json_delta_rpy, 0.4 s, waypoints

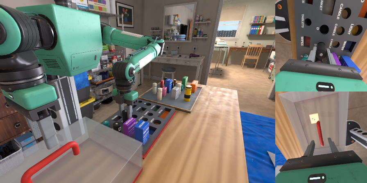R 364 -461 409, 0 1 -100, -97 25 0, 46. L 409 -129 268, 0 1 -100, 97 -26 0, 33. Camera 627 -613 608, -29 88 -39, 95 31 -1

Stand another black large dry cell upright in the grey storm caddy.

{"right": {"position": {"x": 0.1, "y": 0.2, "z": 0.0}}, "left": {"position": {"x": -0.1, "y": -0.6, "z": -9.7}, "rotation": {"roll": 0.0, "pitch": -0.3, "yaw": 0.4}, "grip": 0.27}}
